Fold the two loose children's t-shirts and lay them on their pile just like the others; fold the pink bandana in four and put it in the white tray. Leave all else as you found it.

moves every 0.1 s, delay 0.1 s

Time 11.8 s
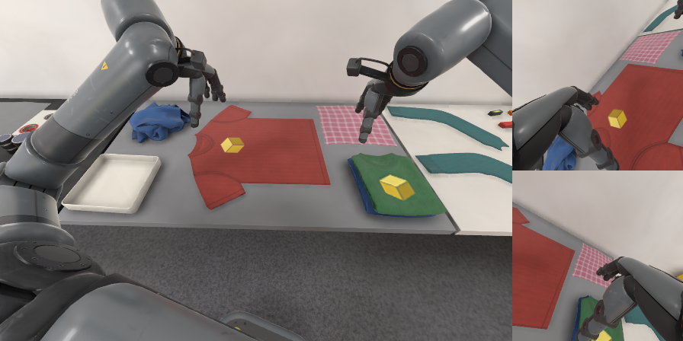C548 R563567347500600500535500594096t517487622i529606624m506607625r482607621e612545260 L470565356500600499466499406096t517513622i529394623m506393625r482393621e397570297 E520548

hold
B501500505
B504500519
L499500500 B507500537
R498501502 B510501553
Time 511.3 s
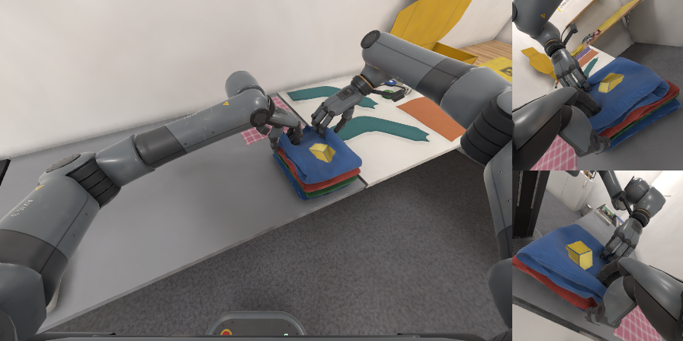C550 R559601377493600503405494471043t517518623i526578625m506576624r485576621e588541300 L520603359505600502409505459042t517482624i526423625m506424625r485424621e422571300 E500550

R512499504501504500500i500498500 L485500493i500501500
R511499504501504500500i500497500 L486499494
R510499502501504500500i499494499 L489499495i500502500m500504499
R508498501501504500500i499491499 L491498496m500507499
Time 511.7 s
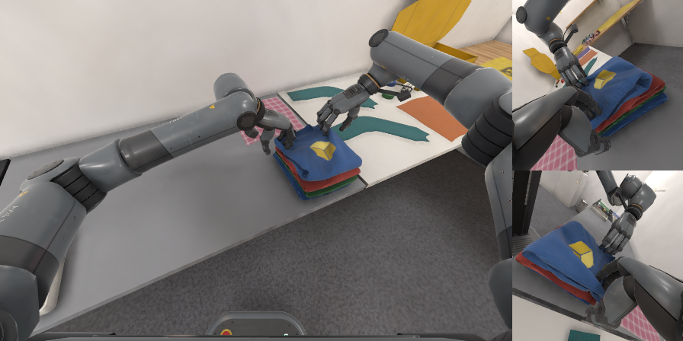C550 R563601379493600504403494477046t517517623i527583625m506576624r485576621e588541300 L514602356505600502409506459046t517482624i526423625m506417626r485424621e416571298 E500550

R507495500501504500500i499488499 L492495496m500511498
R507491499502503500500i499485499 L493492497m500514497
R507488498502503500500i498483498 L493489497m500517497
R507486498502503501500i498481498 L494486497m500519496
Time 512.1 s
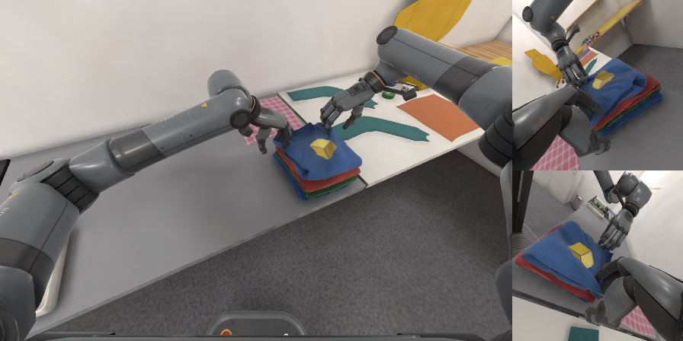C550 R564598378492599507402494481047t517517623i527586625m506576624r485576621e592540298 L512599355506600502409506459047t517483624i526424625m506413626r485424621e413571297 E500550

R507486498i498479497e507489493 L495486497m500521495
R507487499502502500500i498477497 L496488498m500523494
R506490499i498475496 L496491499m500525493
R506493499i498474496 L496494499m500527492
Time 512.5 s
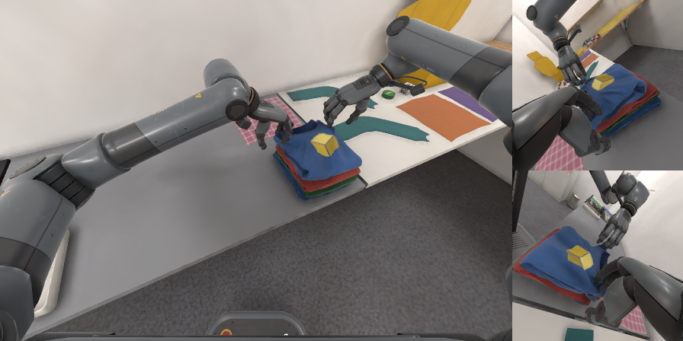C550 R565592377491599509402492484047t517517623i527586625m506576624r485576621e596536295 L511594353506600502409506460047t517483624i526424625m506413626r485424621e412569297 E500550

R506496500500501499500i497472495 L496497500m500528492
Ri497471495 Lm500530491
Ri497469494 Lm500531490
Ri497468493 Lm500531489
Ri497467492 Lm500532489
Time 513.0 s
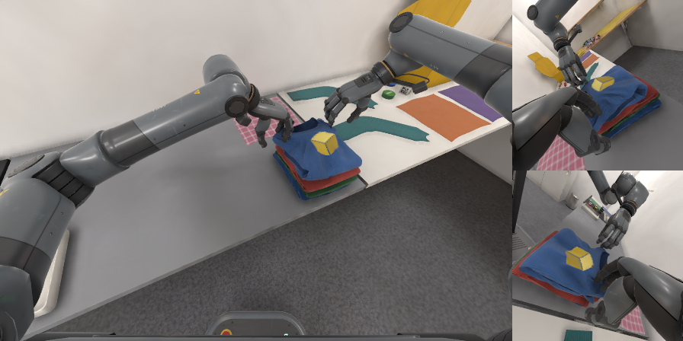C550 R565591377490599509402492485046t517517623i527583625m506576624r485576621e597535294 L512592353506600502409506460046t517483624i526424625m506416626r485424621e413568298 E500550

Ri497467492 Lm500532488
Ri497466491 Lm500533487
Ri497465490 Lm500533487
Ri497465490 Lm500534486
Rt500499500i497471492m500501500r500501500 Lt500501500i500499500r500499500
Rt500503500i499490499m500499500r500497500
R508500501t500501500i500495499m500500501r500499500 L496502501r500498500
R506500500t501500500i499493499m500500501 L497501502t500502500i500498500m500530487r500497500
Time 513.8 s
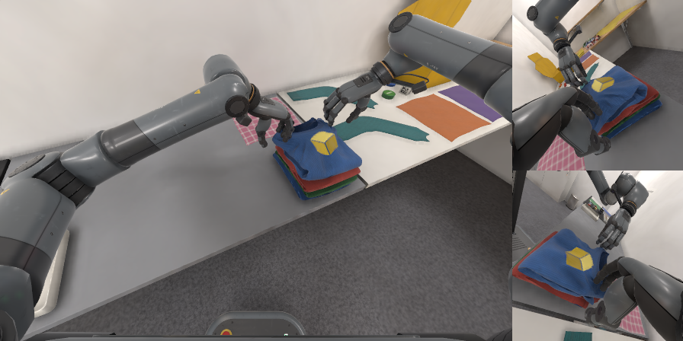C550 R564591377490599508402491485046t517517623i527582625m506577624r485577621e597535294 L512592353506600502409507460045t517483624i526424625m506420625r485424621e413568298 E500550

R503500500t500497500i499486500m500502500r500503500 L499501502t500500499i500499500m500526488r500499500
R501500499t500494500i499485501m500505499r499506500 L501501503500498502500t500505500i500495500m500517491r500496500
R499500498 L503501504t500499500i500499500m500516492r500501500
R499500498500500499500t500493500m500506500r499507500 L503500503t500505500i500496500m500509495r500496500
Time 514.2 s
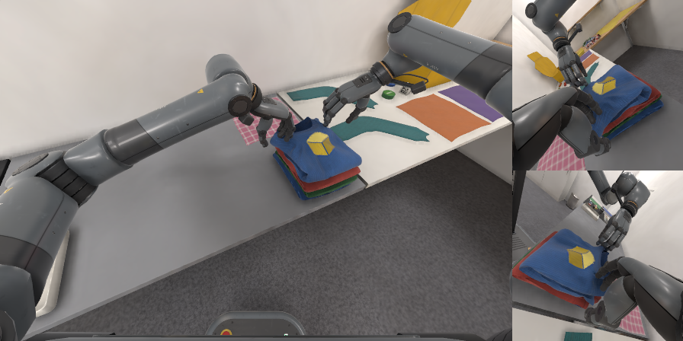C550 R563591376491599509401492485055t517516623i528597624m506578625r485578621e598535294 L513592354505600502409506459040t517484623i526422625m506433621r485421621e414567298 E500550

R494499498t500498500i500496500m500502500r500502500 L506499502500500501500t500499500i500501500m500484507r500499500
R495499498t500496500i500503500m500504500r500504500 L505500503t500504500i500498500m500479508r500497500
R496500499m500502500 L504500502t500505500i500496500m500475507r500496500
R498500499 Lt500505500m500483503
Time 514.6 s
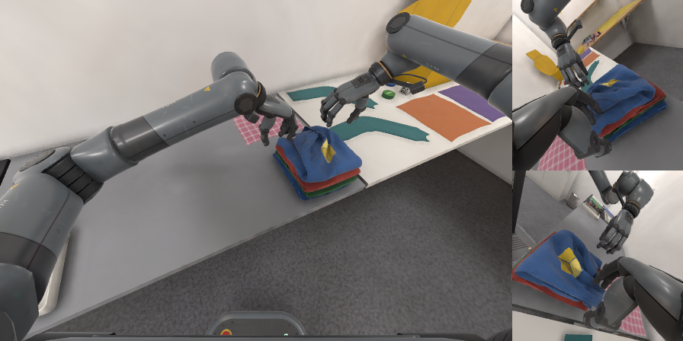C550 R562591376492599509401493485055t517511623i527582625m506583624r484583621e598535293 L514592356504600502409504458044t517487624i527420625m506432621r484419621e416567300 E500550

hold
hold
hold
hold
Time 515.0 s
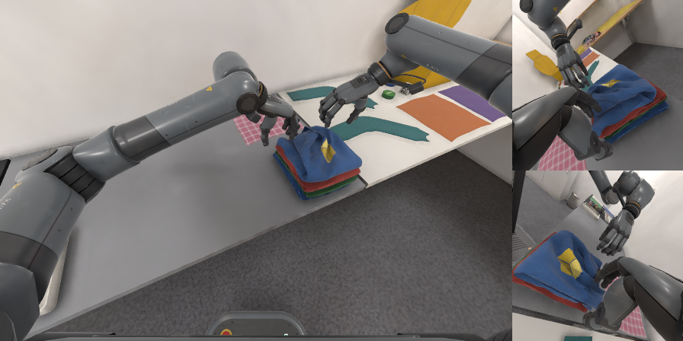C550 R562591376492599509401493485060t517509623i527585625m506585624r484585621e598535293 L515592356504600502409504458060t517492624i527415625m506415624r484415621e417567300 E500550

hold
Lt510494501i501493500m500498501
Lt537476497i502481497m500483502r499492500
Lt554452483i505455483m500458496r498478499
Lt545433464i505455478m500449487r496460491
Lt509428454i504468480m500453477r496457483
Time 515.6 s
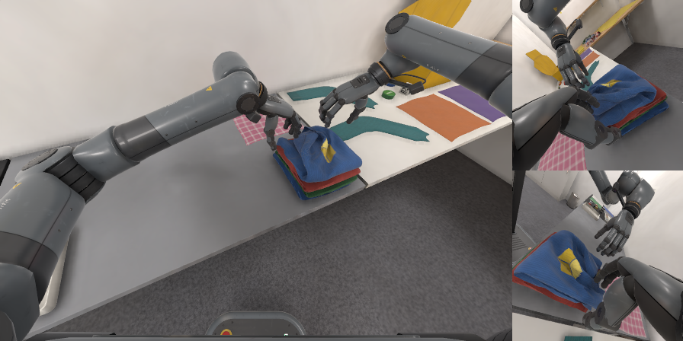C550 R562591376492599509401493485060t517509623i527585625m506585624r484585621e598535293 L515592356504600502409504458059t552471621i529394621m506396627r483406621e417567300 E500550

Lt485447465i502487489m500477485r497469483
Lt485475484i501492492m500490491
Lt492495499i500502503m500499500r499491492
Lt497512509i497529521m500527516r501512508
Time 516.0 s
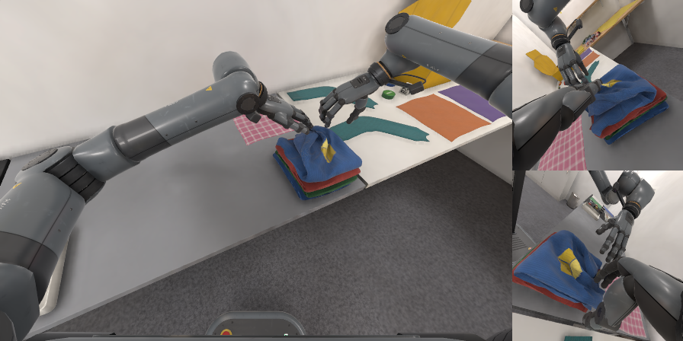C550 R562591376492599509401493485060t517509623i527585625m506585624r484585621e598535293 L515592356504600502409504458026t563400576i533362601m506353607r479363604e417567300 E500550

Lt490525513i493563529m500580511r506557516
Lt479538509i492583517m500596479r508593491
Lt467545498i494562504m500572453r506581459
Lt472534493i497532497m500529457r503543452
